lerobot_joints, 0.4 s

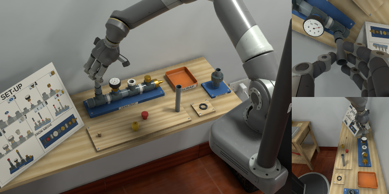R joints 17 55 42 88 -55 37 -75, 752 181 184, 31 22 -92, -30 95 13, 21, tips 0 -21 176, 30 13 176, 0 24 179, -30 13 176. Torso joints 874. Base. Camera -484 941 1395, 56 -46 -68, -64 -77 -1
{"j1.pos": 16.9, "j2.pos": 55.2, "j3.pos": 42.4, "j4.pos": 87.6, "j5.pos": -54.9, "j6.pos": 37.0, "j7.pos": -74.8, "grip.pos": 14, "thumb_x.pos": 0.0, "thumb_y.pos": -20.5, "thumb_z.pos": 176.1, "index_x.pos": 30.3, "index_y.pos": 13.0, "index_z.pos": 176.2, "middle_x.pos": 0.0, "middle_y.pos": 23.7, "middle_z.pos": 178.9, "ring_x.pos": -30.3, "ring_y.pos": 13.4, "ring_z.pos": 176.1, "t1.pos": 874.1, "forward.pos": 0.0, "left.pos": 0.0, "turn_left.pos": 0.0}

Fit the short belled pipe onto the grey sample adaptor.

{"j1.pos": 16.4, "j2.pos": 56.2, "j3.pos": 41.4, "j4.pos": 87.6, "j5.pos": -55.3, "j6.pos": 35.6, "j7.pos": -73.9, "grip.pos": 4, "thumb_x.pos": 0.0, "thumb_y.pos": -12.8, "thumb_z.pos": 173.7, "index_x.pos": 30.3, "index_y.pos": 12.9, "index_z.pos": 176.2, "middle_x.pos": 0.0, "middle_y.pos": 9.2, "middle_z.pos": 174.1, "ring_x.pos": -30.3, "ring_y.pos": 13.3, "ring_z.pos": 176.1, "t1.pos": 874.0, "forward.pos": -0.1, "left.pos": 0.0, "turn_left.pos": 0.0}
